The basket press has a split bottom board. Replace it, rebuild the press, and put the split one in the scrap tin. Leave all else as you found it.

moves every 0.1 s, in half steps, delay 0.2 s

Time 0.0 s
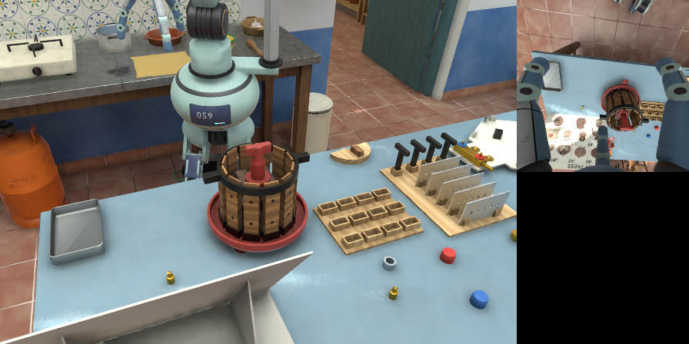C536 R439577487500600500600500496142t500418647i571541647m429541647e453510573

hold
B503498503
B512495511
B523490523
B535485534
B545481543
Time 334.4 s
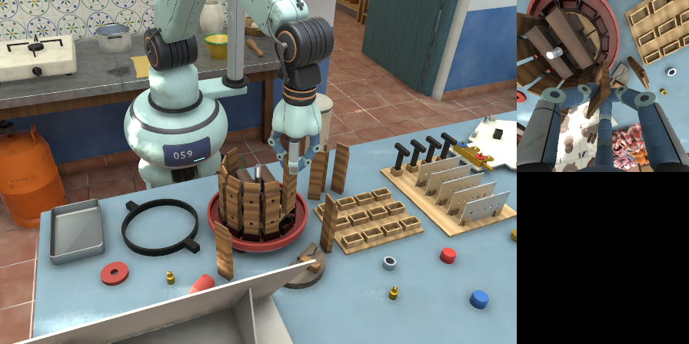C536 R515623419498600502578503438007t500484645i505508642m495508642e468529485

hold
hold
hold
hold
R500504500
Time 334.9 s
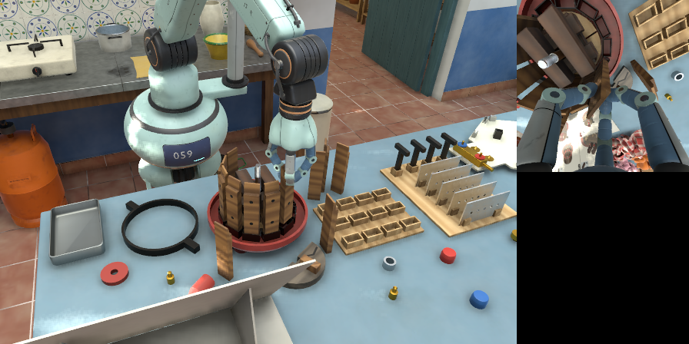C536 R514628420498600501578502438007t500484645i505508642m495508642e469529484

R500510500
R500512500
R500510498
R500510500
R500512500
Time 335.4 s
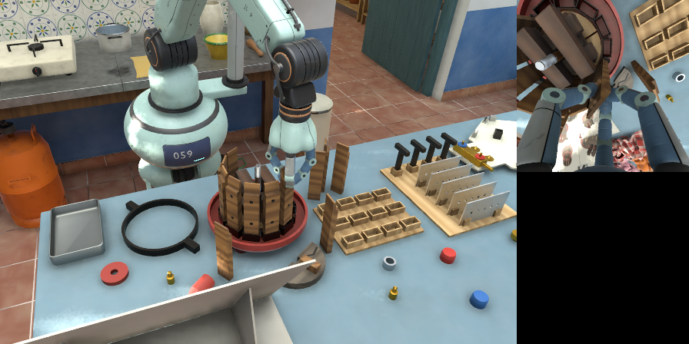C536 R514629420498600501578502438007t500484645i505508642m495508642e469530483

R502512500
R500510500
R500510500
R500510500
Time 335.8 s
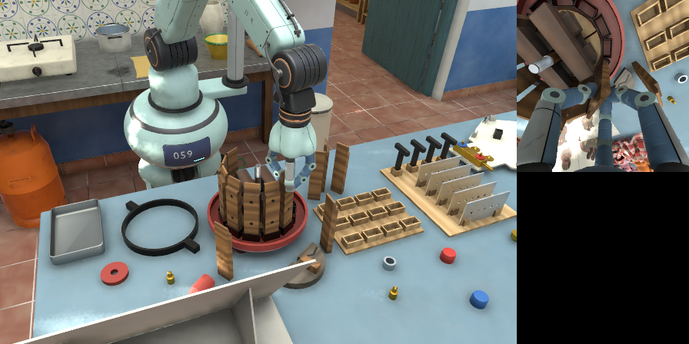C536 R514632420498600501578502438007t500484645i505508642m495508642e470531483

R500510500500498502500
R500512500
R500510500
hold
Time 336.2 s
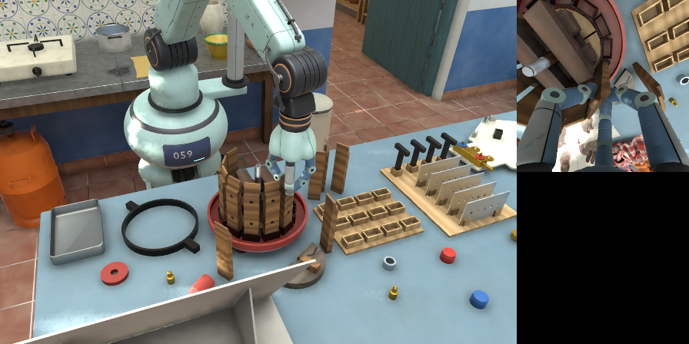C536 R514634420498600501579503438007t500484645i505508642m495508642e470532482

hold
Rt500523487i480484483m521485482
Rt500507497i493495496m507495496
R500500502t500499500i501501500m499501500
Rt500497500i503502500m497502500
Rt500495500i506503500m494503500
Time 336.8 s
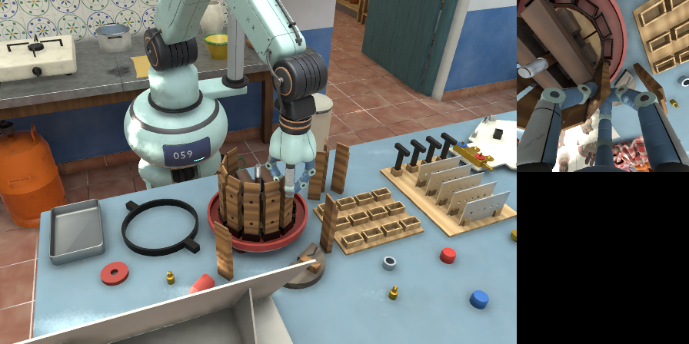C536 R514635420498600501579503438008t500484645i505508642m495508643e471532481

Rt500493500i510503502m491503502
Rt500493500i511502503m490502503
Rt500497500i509501503m491502503
R500494498t500500501i506501502m494501502
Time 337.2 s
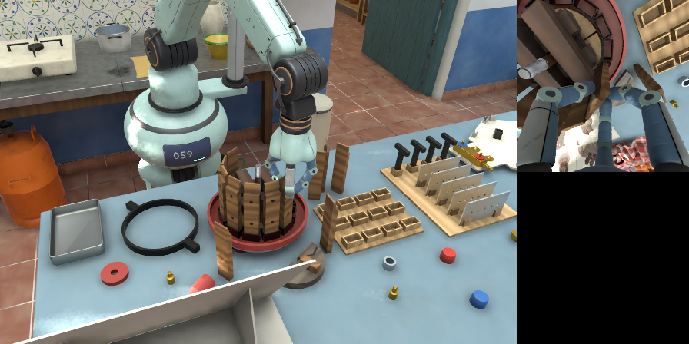C536 R514635420497600502579503438019t500478646i510511643m489511643e471532482

R500476500m496501501
R502454500t500500501i503501501m497500501
R504432499500496500500
R512428497500486500500
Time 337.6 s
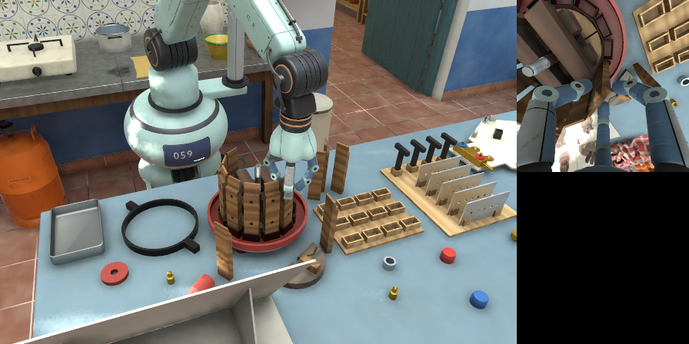C536 R514634420497600502579503438031t500475646i519512646m481512646e470531482

R533460492500458500500
R552498485499432502500
R561522480499422502500
R561530482500422502500
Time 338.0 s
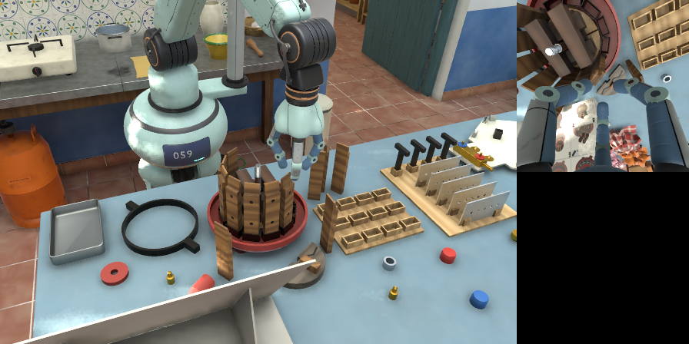C536 R516621419498600501584503446033t500475647i521513646m479512647e470530484

R558532485500424502500
R552528487500432502500
R542522487500446500500
R527514493500464500500
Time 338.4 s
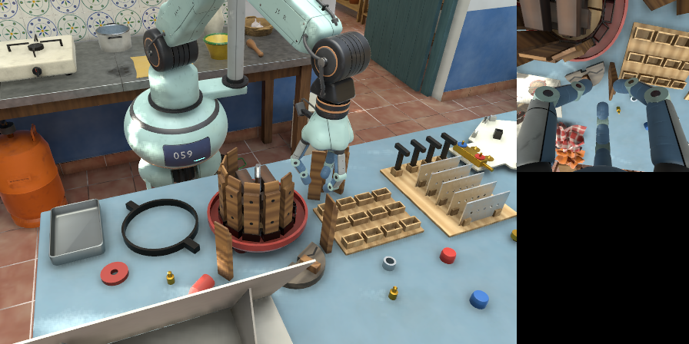C536 R530626415495600499600505508033t500475647i521513646m479512647e479539479

R514506497500482500500
R504502499
hold
hold
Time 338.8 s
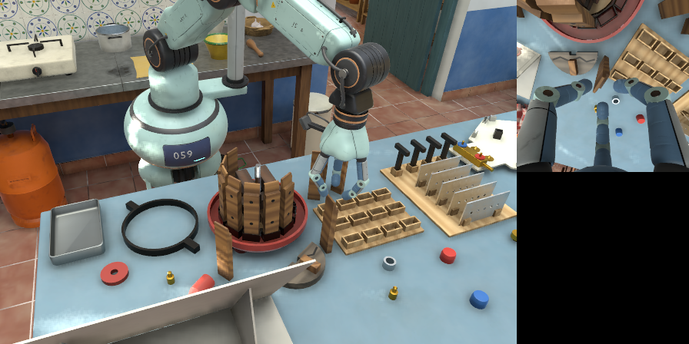C536 R537629413495600499593505537033t500475647i521513646m479512647e484545477

R500520500
R500540500
R500550500
R500550500
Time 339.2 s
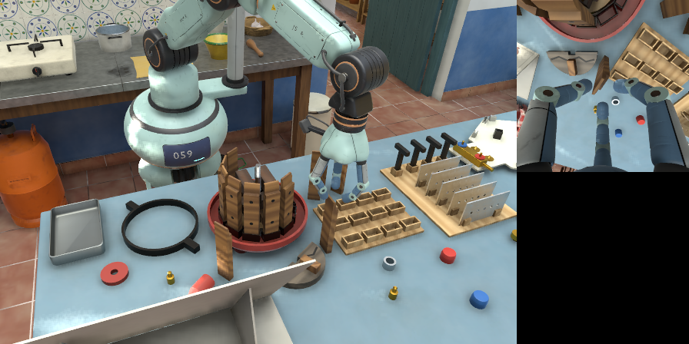C536 R537633413495600499593505537033t500475647i521513646m479512647e484545477

R500546500
R500540500t500506500i496497500m505498500
R500524500
Rt500506500m505497500
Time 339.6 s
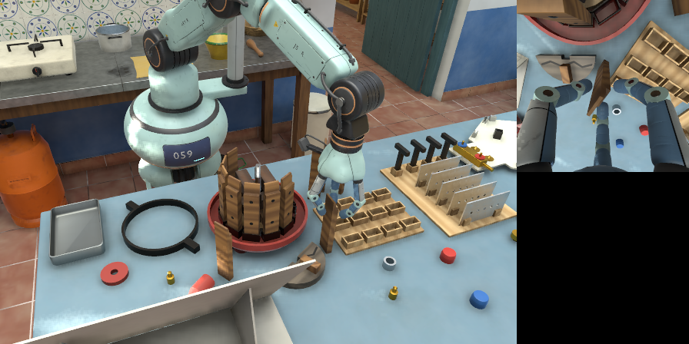C536 R537643413495600499593505536033t500475647i521513646m479512647e485549475

Rt500506500i496498500m505497500
Rt500506500i496498500m505497500
Rt500501500i496498500m502498500
Rt500508496i492494496m509494495
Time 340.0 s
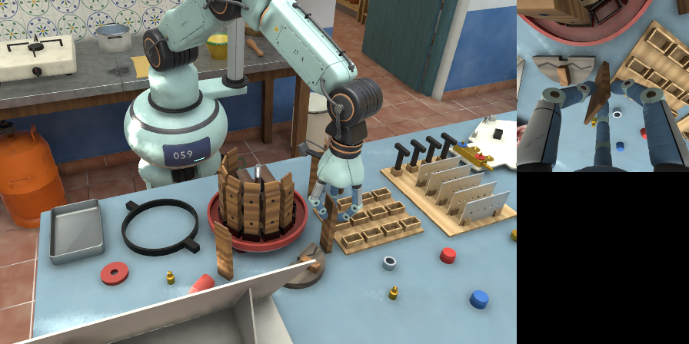C536 R537645413495600499593505536022t500481647i517510647m484510647e486550474

Rt500520488i477485484m523485483
Rt500532478i467479470m534479469
Rt500533477i468479469m532478468
Rt500534476i472479472m528479471
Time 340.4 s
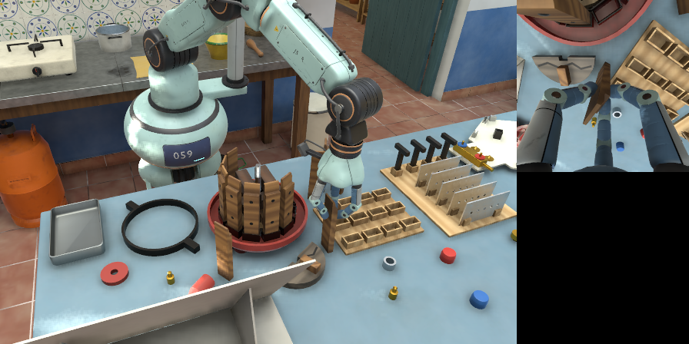C536 R537645413495600499593505536009t500484647i507508643m494508643e486550474

Rt500532478m527478472
R500496500
R500482500500504500500
R499464502500510500500
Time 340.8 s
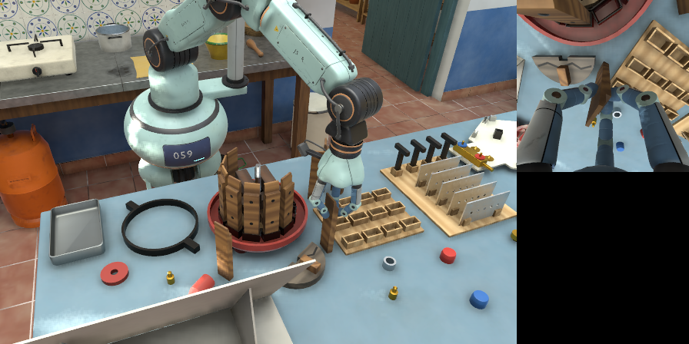C536 R537645413495600499593505536007t500485646i506508642m496509642e486550474

R490450517500526498500
R480442534500542498500
R467438556500556498500
R457444567501558498500
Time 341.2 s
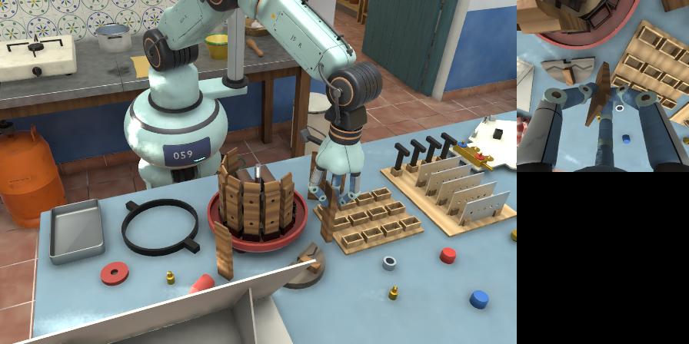C536 R535636415496600499597504523007t500485646i506508642m496509642e484546476

R442466556501544498500
R433490538502524500500
R443512519502510500500
R463522508
